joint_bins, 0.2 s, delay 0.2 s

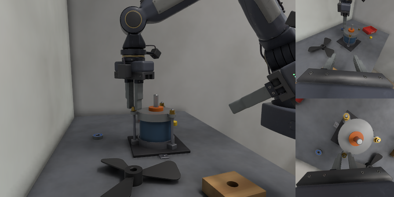R joints -17 51 -43 72 14 62 137, 573 -293 125, 0 0 -100, -41 91 0, 20. L joints 21 43 40 123 -42 -7 -23, 443 -35 157, 35 -77 -53, -91 -41 0, 56. Torso joints 489. Base. Camera 790 268 235, -41 -90 -15, -91 42 -1

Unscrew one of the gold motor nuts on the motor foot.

132 125 137 128 120 127 94 0 128 128 128 128 128 128 128 129 128 128 128 128
